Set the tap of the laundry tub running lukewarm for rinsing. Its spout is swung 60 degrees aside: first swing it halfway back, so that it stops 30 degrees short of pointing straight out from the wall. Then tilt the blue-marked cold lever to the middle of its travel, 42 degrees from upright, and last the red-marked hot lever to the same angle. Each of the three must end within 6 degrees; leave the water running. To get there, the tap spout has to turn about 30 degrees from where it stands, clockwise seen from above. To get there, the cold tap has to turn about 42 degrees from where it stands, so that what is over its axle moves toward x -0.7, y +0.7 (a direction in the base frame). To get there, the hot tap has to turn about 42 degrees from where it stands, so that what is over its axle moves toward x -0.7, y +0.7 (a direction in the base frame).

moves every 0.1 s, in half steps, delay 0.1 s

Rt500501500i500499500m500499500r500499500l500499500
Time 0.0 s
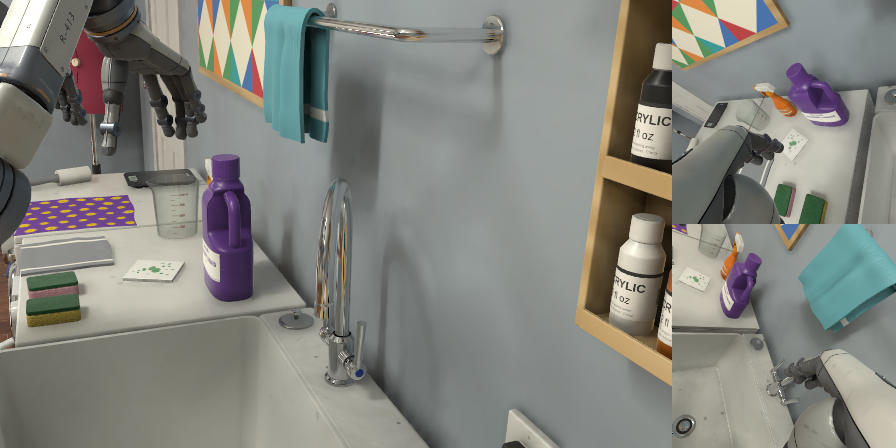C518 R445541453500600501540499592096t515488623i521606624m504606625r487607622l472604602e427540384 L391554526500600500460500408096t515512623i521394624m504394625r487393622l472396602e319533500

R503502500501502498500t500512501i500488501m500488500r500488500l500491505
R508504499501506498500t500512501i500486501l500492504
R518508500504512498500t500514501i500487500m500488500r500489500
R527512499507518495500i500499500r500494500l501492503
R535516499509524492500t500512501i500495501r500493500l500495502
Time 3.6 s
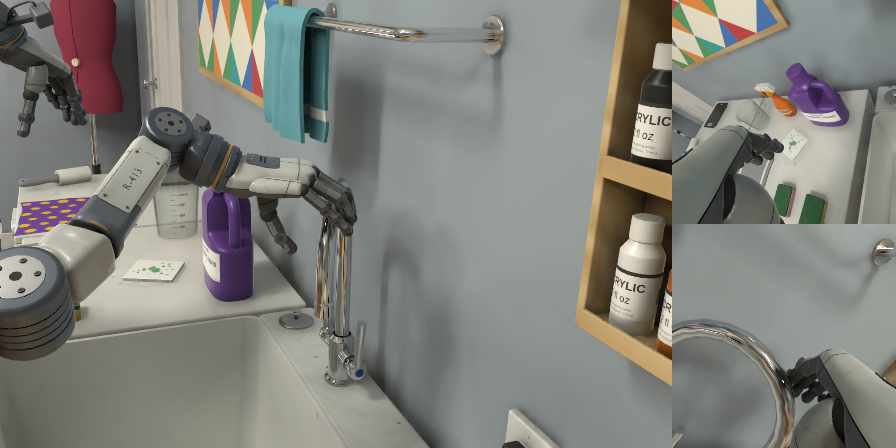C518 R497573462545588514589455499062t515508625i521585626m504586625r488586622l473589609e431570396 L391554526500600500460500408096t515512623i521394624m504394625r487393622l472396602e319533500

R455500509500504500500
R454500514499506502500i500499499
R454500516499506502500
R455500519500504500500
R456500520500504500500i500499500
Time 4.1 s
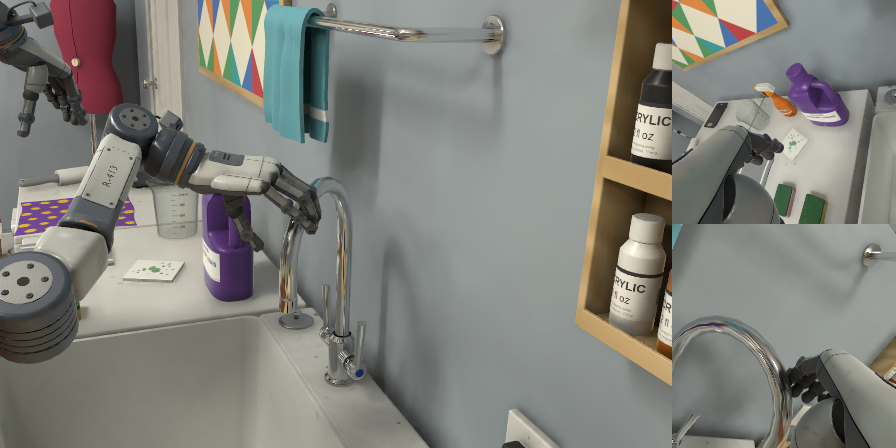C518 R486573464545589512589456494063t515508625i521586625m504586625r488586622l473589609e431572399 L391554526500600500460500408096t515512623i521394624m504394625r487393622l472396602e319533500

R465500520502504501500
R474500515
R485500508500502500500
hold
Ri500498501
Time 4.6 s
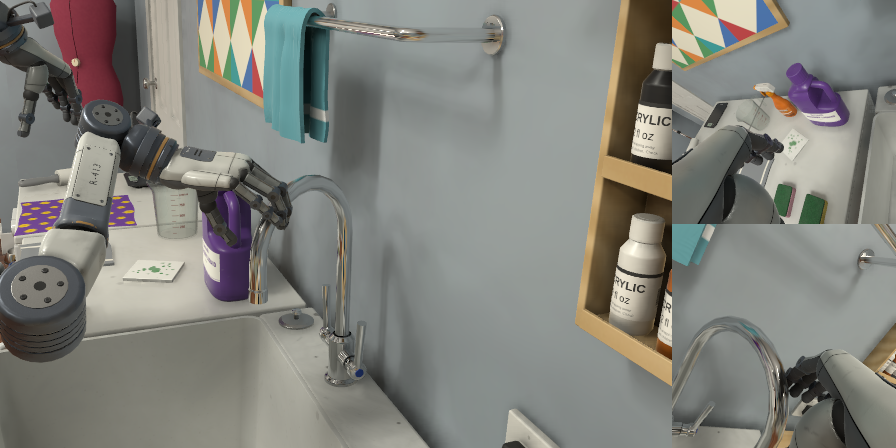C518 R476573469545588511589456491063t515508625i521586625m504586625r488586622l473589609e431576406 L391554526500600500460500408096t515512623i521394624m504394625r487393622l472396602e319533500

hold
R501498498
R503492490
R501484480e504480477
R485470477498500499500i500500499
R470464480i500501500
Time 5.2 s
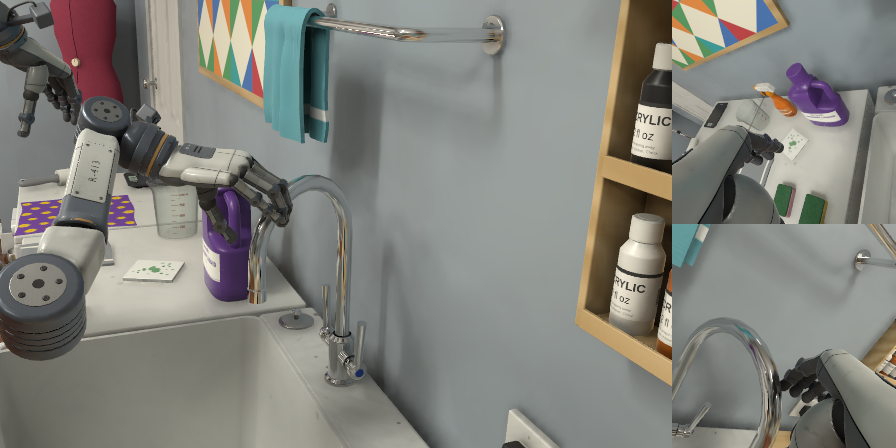C518 R477572467545589511589456491062t515508625i521584626m504586625r488586622l473589609e431574404 L391554526500600499460500408096t515512623i521394624m504394625r487393622l472396602e319533500

R471476494497500497500i500501500
R479492506495502496500i500501500
R483500514
R484502515497500497500
R482500518495498496500e503490515
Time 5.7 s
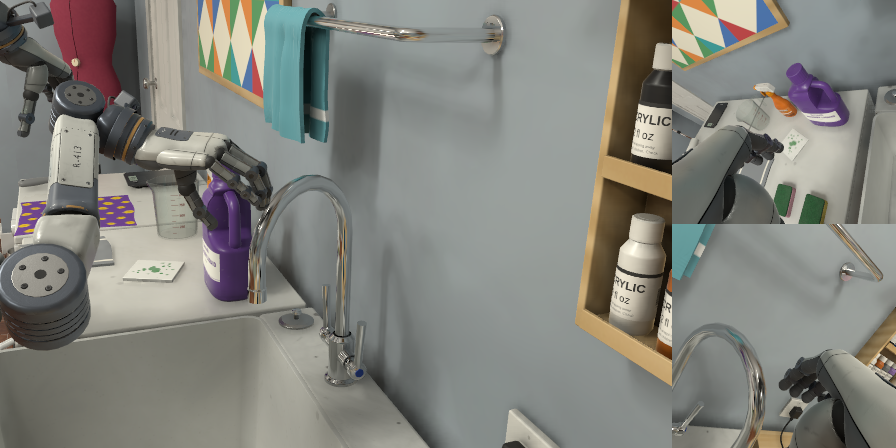C518 R470567466547588508588453491062t515508625i521585626m504586625r488586622l473589609e432573406 L391554526500600500460500408096t515512623i521394624m504394625r487393622l472396602e319533500

R481496523495498496500e509460505
R484500515497500497500e511440491
R485502511497502497500e509438489
R485504511497502497500e507444495
R486514522494502498500e505452512
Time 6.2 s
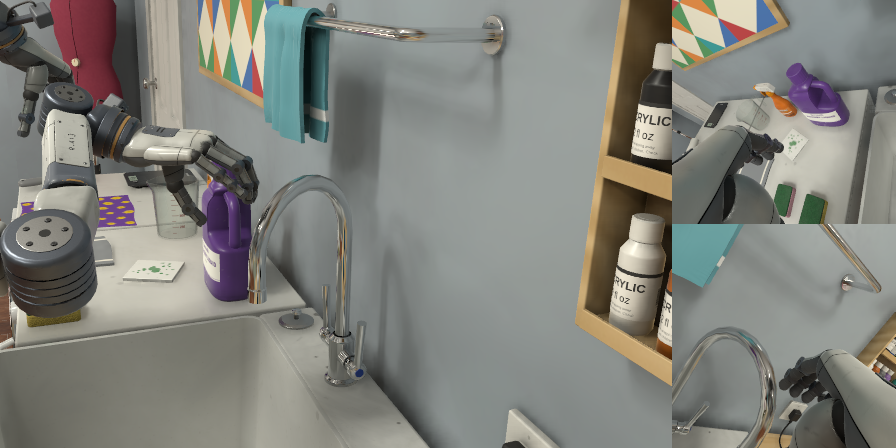C518 R466567470550586505586450493062t515508625i521585625m504586625r488586622l473589609e434563407 L391554526500600500460500408096t515512623i521394624m504394625r487393622l472396602e319533500

R486532541490502497500e501462535 Le497498500
R486542556487500494500e499470557 Le498500499
R498554564485500493500e494484569
R515570568484500494500
R538580557486500498500
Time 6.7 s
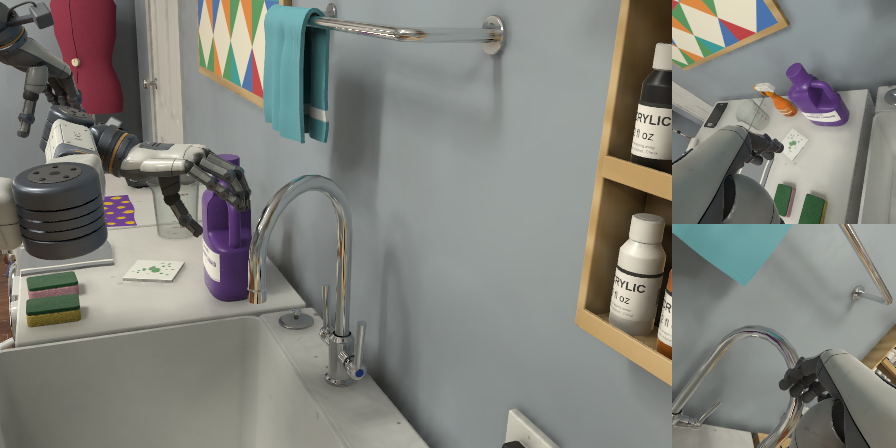C518 R463575481554584497584446496062t515508625i521585625m504586625r488586622l473589609e434553418 L391554526500600500460500408096t515512623i521394624m504394625r487393622l472396602e318533500

R558580539487498500500
R576578522490496499500
R584572509492496501500
R588568496493496502500
R593564487496494502500
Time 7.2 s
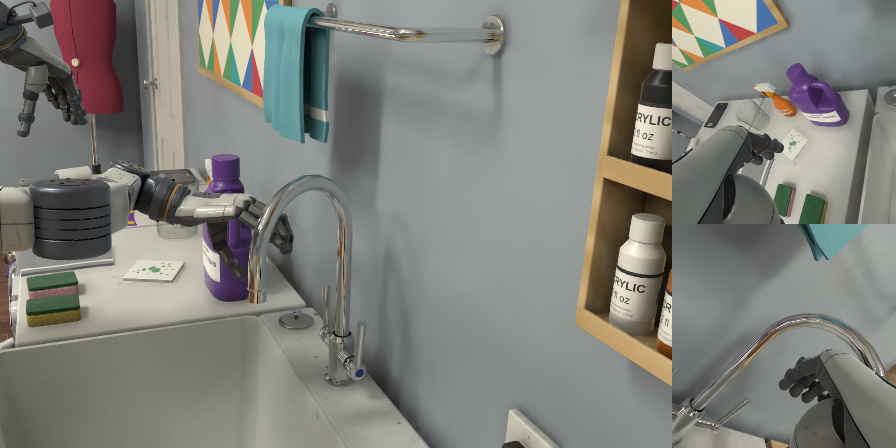C518 R479595490555583488583445503062t515508625i521585625m504586625r488586622l473589609e432560428 L391554526500600500460500408096t515512623i521394624m504394625r487393622l472396602e319533500

R592560481497494503500e498514493
R592556479499494504500e497514500
R584554482500494503500e494518508
R569550488500494503500
R548546496
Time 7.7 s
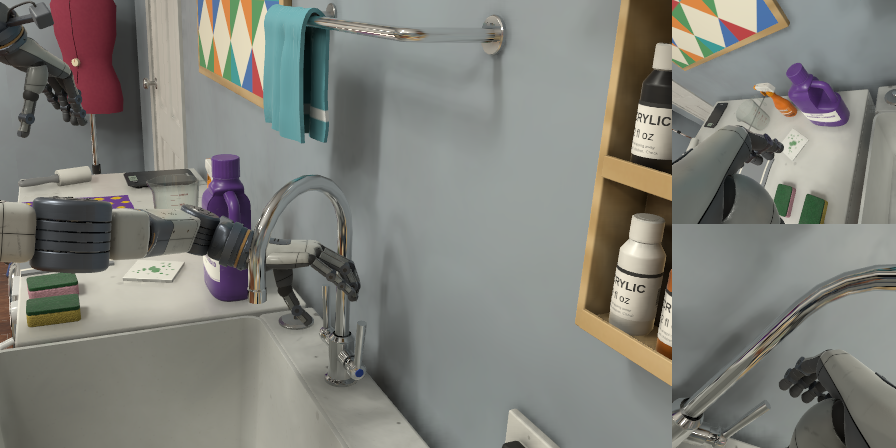C518 R503611487553584488585448508062t515508625i521585625m504586625r488586622l473589609e431565429 L391554526500600500460500408096t515512623i521394624m504394625r487393622l472396602e318533500

R530544502
R514542502
R503536500
R498524499
hold
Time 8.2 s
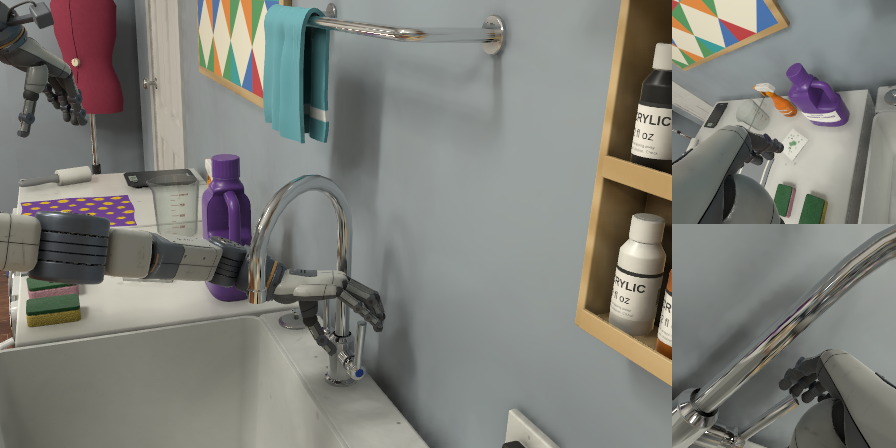C518 R511621486553584489585448510062t515508625i521585625m504586625r488586622l473589609e427571436 L391554526500600500460500408096t515512623i521394624m504394625r487393622l472396602e318532500

hold
R498502499
R492504494
R485504487501500498500
R475502486501504496500
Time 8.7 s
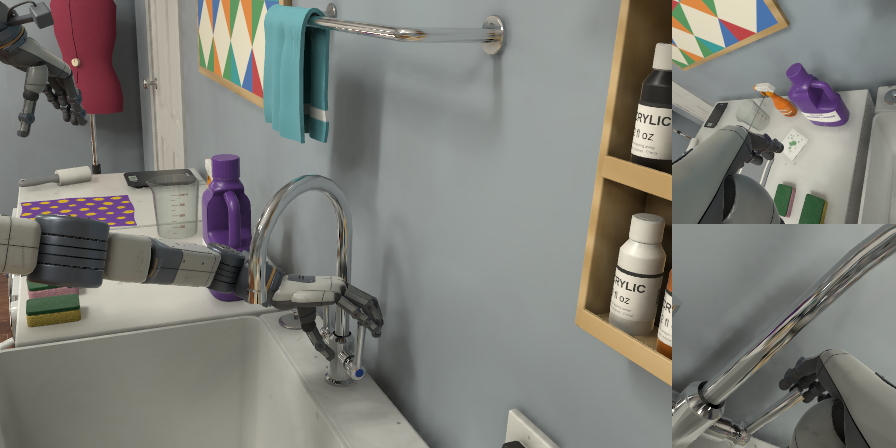C518 R510623486553584489585448510062t515508625i521585625m504586625r488586622l473589609e427572435 L391554526500600500460500408096t515512623i521394624m504394625r487393622l472396602e318533500

R469500487498508496500
R465502489497510495500
R462504489498512493500i499496500
R462510489498512493500i498494500
R464514490497510495500i498493500
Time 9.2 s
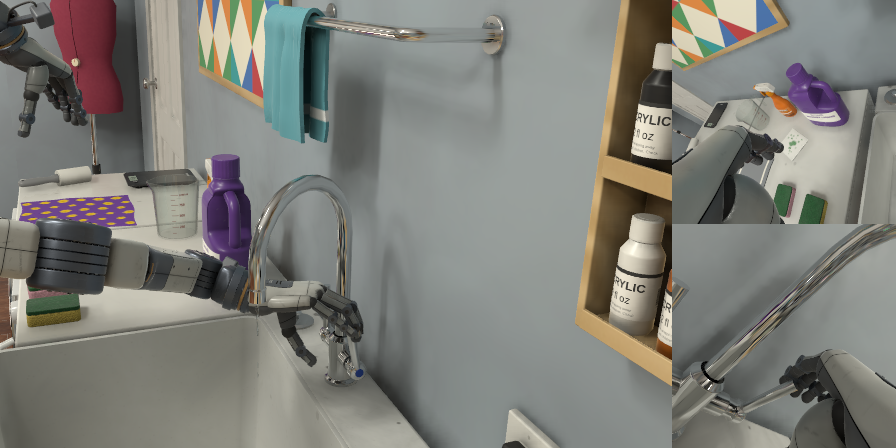C518 R502624483556582485583444505065t515508625i522590625m504586625r488586622l473589609e429572431 L391554526500600499460500408096t515512623i521394624m504394625r487393622l472396602e318533500

R468516491498508496500i498491500
R474514491498506499500i498490500
R481510494498504499500i498489500
Ri498488500
Ri498488500
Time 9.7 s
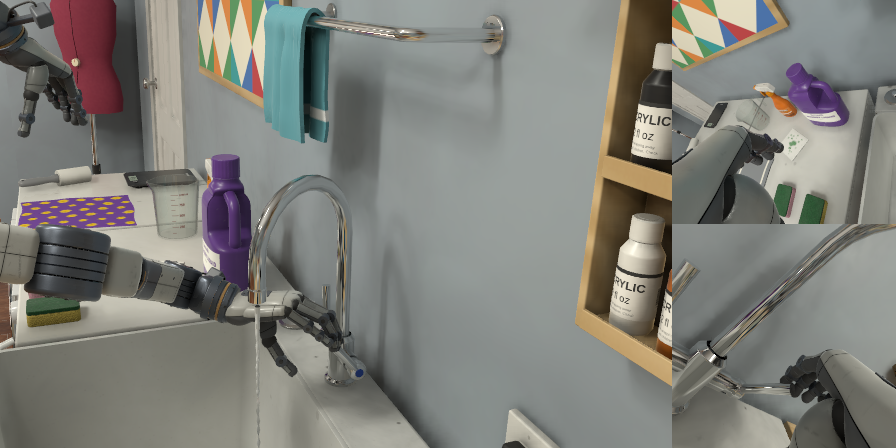C518 R496627480558579480581441501065t515508625i521590625m504586625r488586622l473589609e428574431 L391554526500600500460500408096t515512623i521394624m504394625r487393622l472396602e318532500

Ri499488500
Ri499488500
Ri499488500
hold
hold
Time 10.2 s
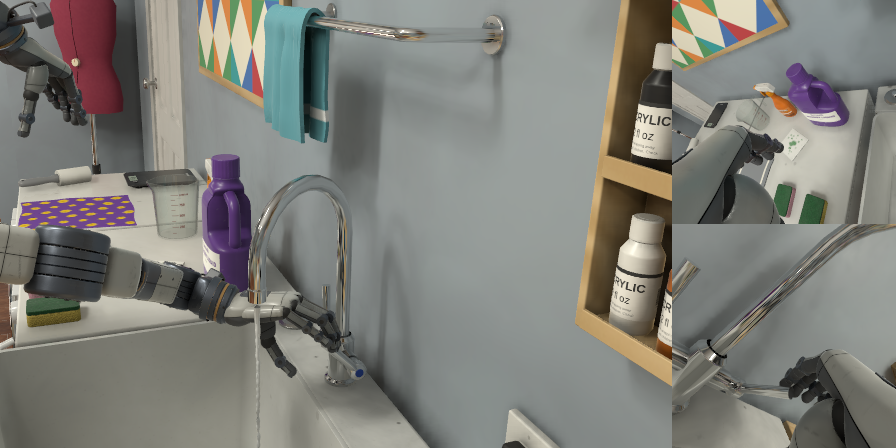C518 R495627480558579480581441500063t515508625i520586625m504586625r488586622l473589609e428574431 L391554526500600500460500408096t515512623i521394624m504394625r487393622l472396602e318533500

Ri500490499
R497502500i500490499
R503492503
R508480509
R500466524498492499500e505478504
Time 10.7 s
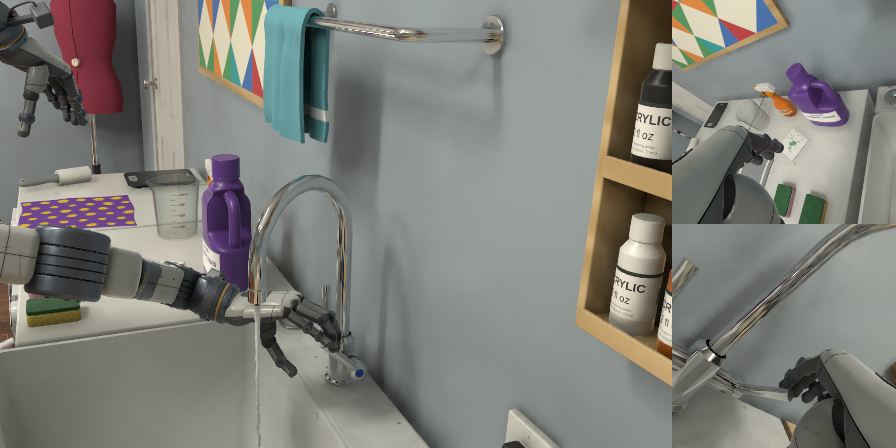C518 R496626480558579480581441500061t515508625i521583625m504586625r488586622l473589609e428574431 L391554526500600500460500408096t515512623i521394624m504394625r487393622l472396602e318533500

R486458538498482499500i500500501
R473458550496474499500i501507501
R462466560494468498500i501508501
R464474567495464496500i500506500
R471480570497462497500
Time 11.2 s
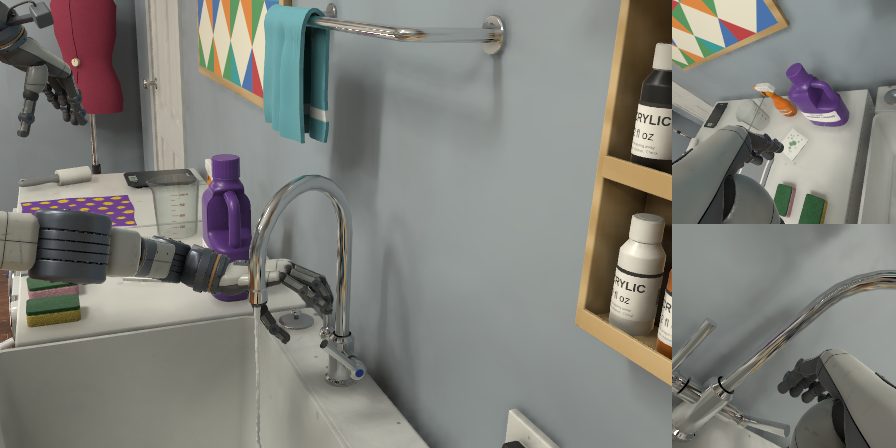C518 R491617492561578488579441517061t515508625i521582626m504586625r488586622l473589609e430568431 L391554526500600500460500408096t515512623i521394624m504394625r487393622l472396602e319533500

R483486572497464500500
R496488570496464502500
R514494567496464502500
R532502559497466503500e492496522
R545516543499474504500
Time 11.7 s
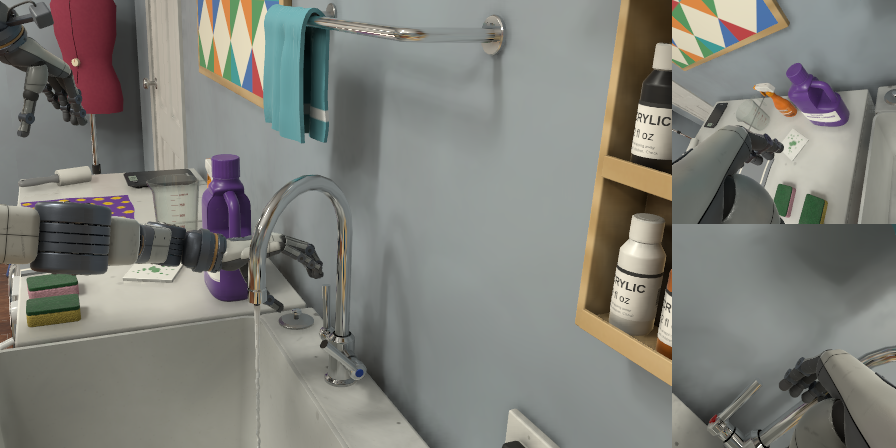C518 R488613511562578507568442544062t515508625i521585626m504586625r488586622l473589609e429567433 L391554526500600500460500408096t515512623i521394624m504394625r487393622l472396602e319533500

R549528529500484503500
R537538516502492501500
R522542508
R507538501
R500530497
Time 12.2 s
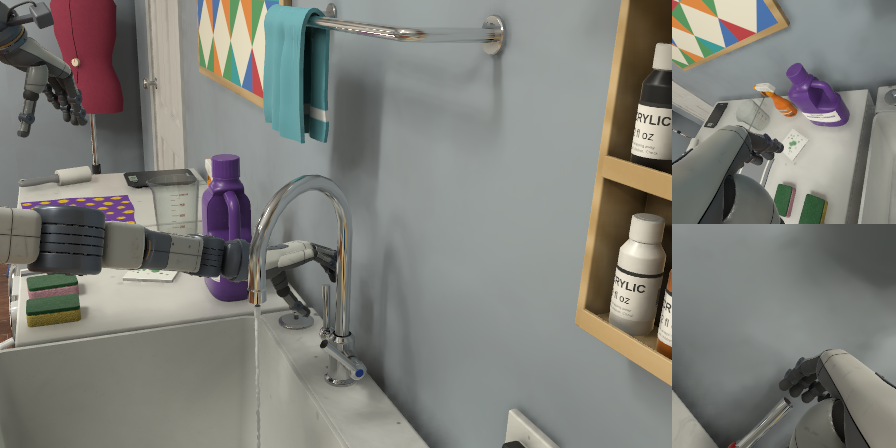C518 R498620519559579515563443554062t515508625i521585626m504586625r488586622l473589609e424572443 L391554526500600500460500408096t515512623i521394624m504394625r487393622l472396602e318533500

R500516497
hold
hold
hold
hold
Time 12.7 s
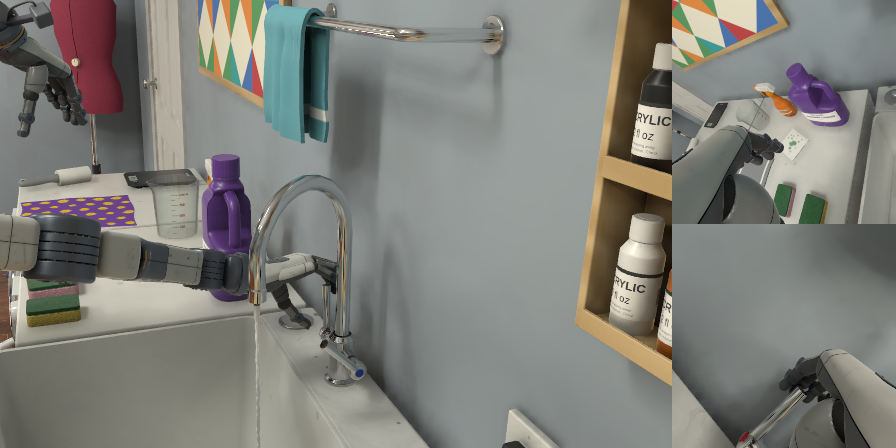C518 R498624519559579515563443553062t515508625i521585626m504586625r488586622l473589609e422574444 L391554526500600500460500408096t515512623i521394624m504394625r487393622l472396602e318533500

R491500498499502502500
R480500496
R472498492500504503500
R469498490502506501500
R467500490502508501500
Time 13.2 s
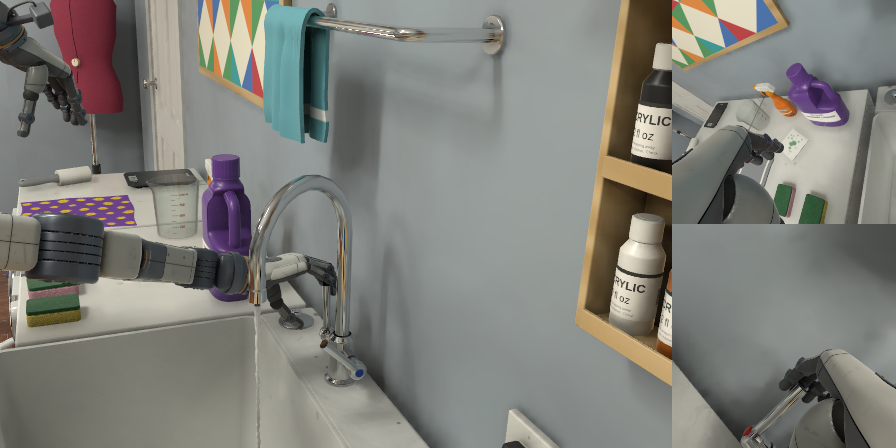C518 R494624518559580514564444552063t515508625i521585626m504588626r488586622l473589609e424573441 L391554526500600500460500408096t515512623i521394624m504394625r487393622l472396602e318533500

R464500490500510503500m500495499
R462504492500510503500m500493499e504492495
R462508492502510501500
R467512493502508501500m500491499
R474512494m500491498
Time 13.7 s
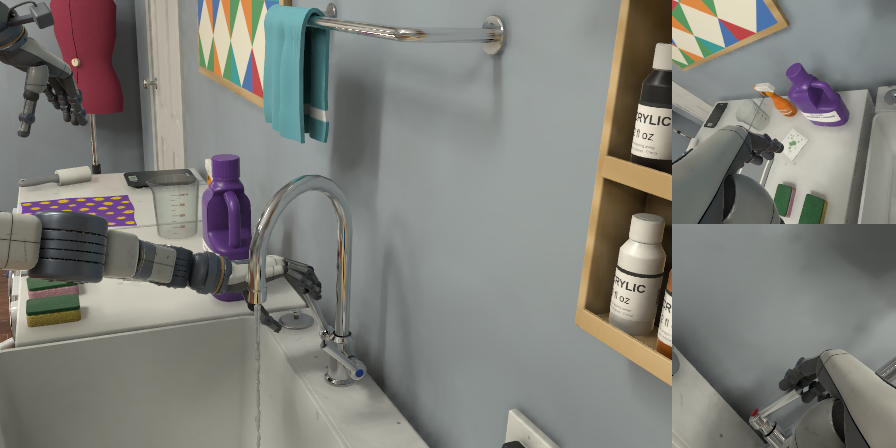C518 R487625515558581510569445547064t515508625i521585626m504590626r488586622l473589609e426572438 L391554526500600499460500408096t515512623i521394624m504394625r487393622l472396602e319533500

R483508496500502500500m501490498
Rm501490498
hold
R496504502m501491499
hold
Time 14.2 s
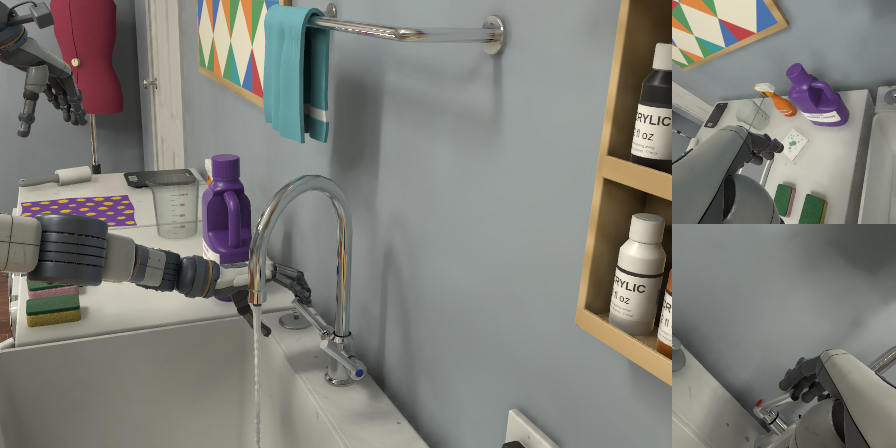C518 R483626514558581508571444544062t515508625i521585626m504587625r488586622l473589609e426572438 L391554526500600500460500408096t515512623i521394624m504394625r487393622l472396602e319533500

R496502502t500493500i500507500m501499500r500506500l500505498
R503494505t500482499i500518499m501511500r500518500l500511495
R509482508t500481499i500518499m501515500r500519500l499515493
R503464503m500518500
R487450494i500504499
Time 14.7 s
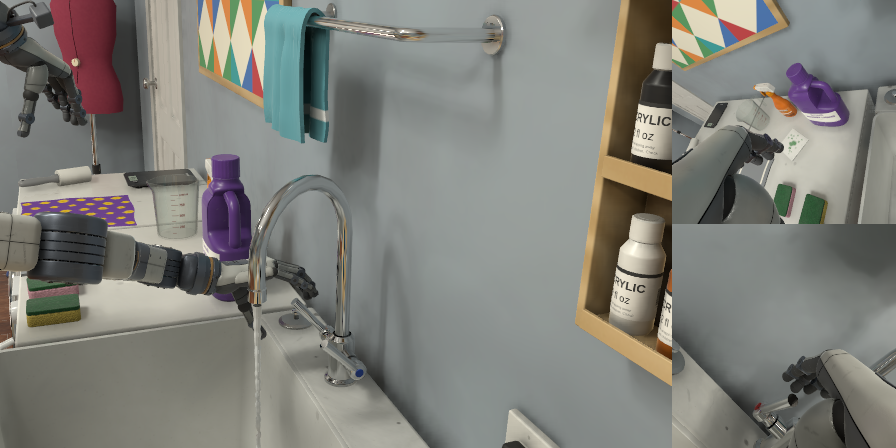C518 R483625515558581508571445544091t515492624i521602625m505595625r487603622l472599605e426572438 L391554526500600500460500408096t515512623i521394624m504394625r487393622l472396602e318533500

R457444482
R434444473
R421450469e516472466
R417454468m499500500
R421462469
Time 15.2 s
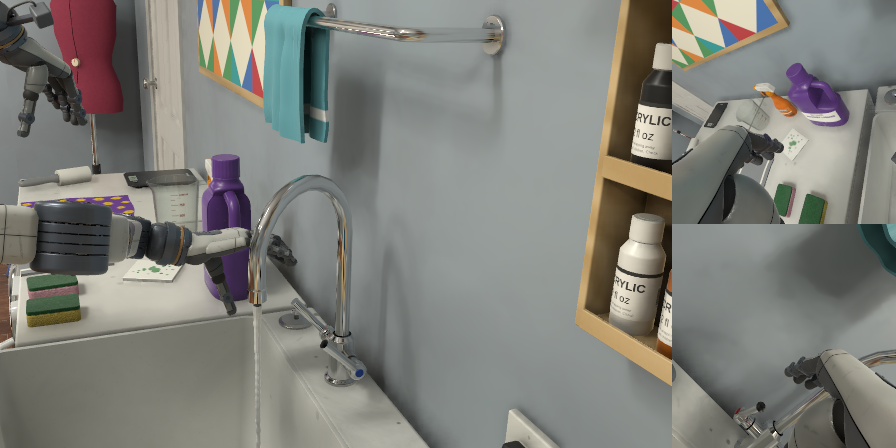C518 R471611510558581509571444544096t515488623i521606624m505606625r487607622l472605602e431565429 L391554526500600499460500408096t515512623i521394624m504394625r487393622l472396602e319533500

R434470473
R452478480
R469486487
R484494494
hold
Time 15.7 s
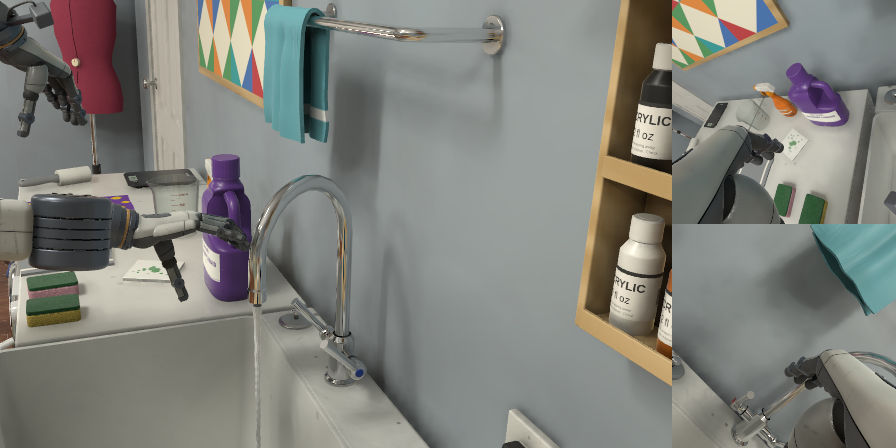C518 R455603504558581509571445544096t515488623i521606624m504606625r487607622l472605602e432562425 L391554526500600500460500408096t515512623i521394624m504394625r487393622l472396602e318533500

hold
hold
hold
hold
hold
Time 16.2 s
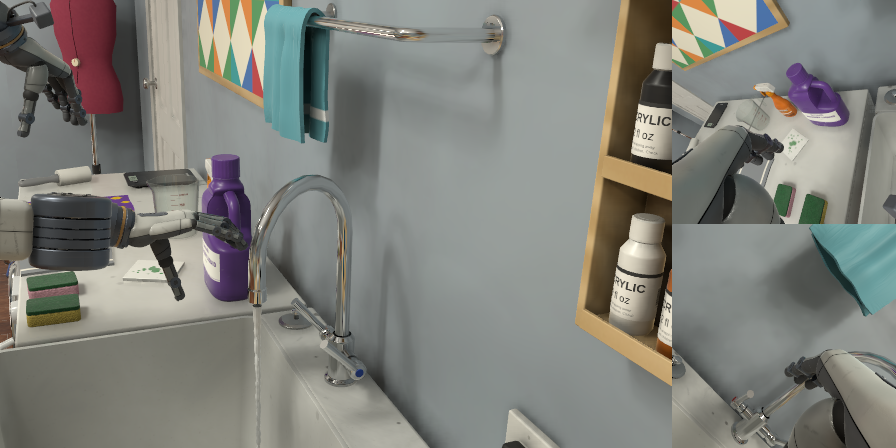C518 R454603504558581508571445544096t515488623i521606624m504606625r487607622l472605602e432562426 L391554526500600500460500408096t515512623i521394624m504394625r487393622l472396602e318532500

hold
hold
hold
hold
hold
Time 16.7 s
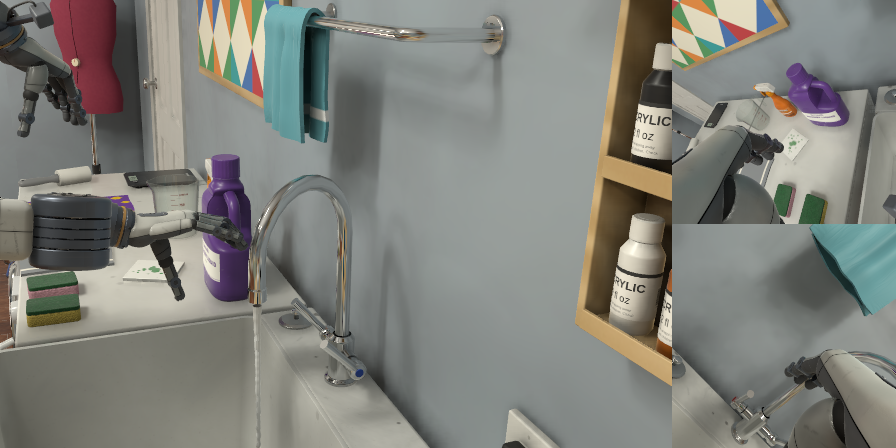C518 R455603504558581508571445544096t515488623i521606624m504606625r487607622l472605602e432562426 L391554526500600500460500408096t515512623i521394624m504394625r487393622l472396602e318532500

hold
hold
hold
hold
hold
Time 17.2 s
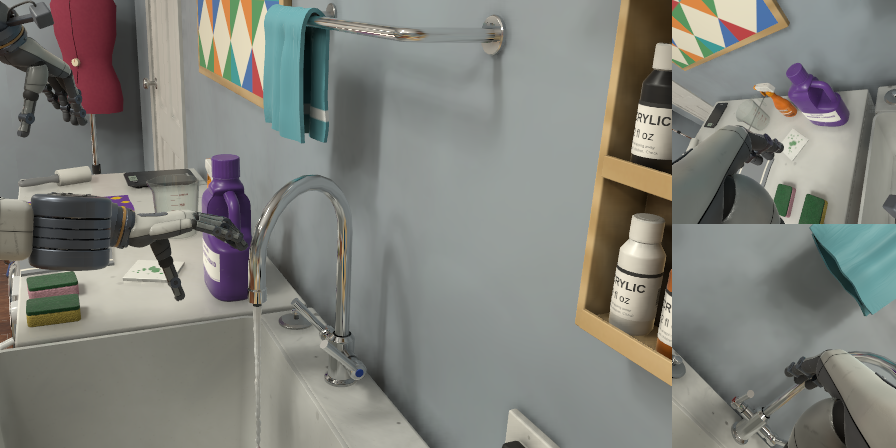C518 R455603504558581508571445544096t515488623i521606624m504606625r487607622l472605602e432562426 L391554526500600500460500408096t515512623i521394624m504394625r487393622l472396602e318532500

hold
hold
hold
